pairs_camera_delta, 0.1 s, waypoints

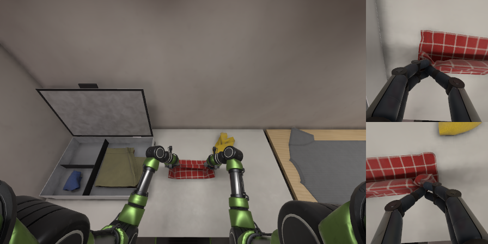R 180 283 880, 0 54 84, 100 1 -1, 0, tips 0 -11 145, 12 1 146, -12 1 146. L -68 279 883, 0 54 84, 100 1 -1, 0, tips 0 4 145, 12 -4 147, -12 -1 146. Base. Head 0 52. Camera 979, 0 -62 -79

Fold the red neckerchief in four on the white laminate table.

R: position x=+0 y=-1 z=+29 rotation rx=+0.6 ry=+0.1 rz=+0.0 thumb thumb_x=+0 thumb_y=+12 thumb_z=-5 index index_x=+0 index_y=-9 index_z=-4 middle middle_x=+0 middle_y=-8 middle_z=-4 | L: position x=+0 y=-1 z=+28 rotation rx=+0.7 ry=-0.1 rz=-0.1 thumb thumb_x=+0 thumb_y=-14 thumb_z=-7 index index_x=+0 index_y=+13 index_z=-6 middle middle_x=+0 middle_y=+9 middle_z=-4 | base forward=+0 left=+0 turn_left=+0.0
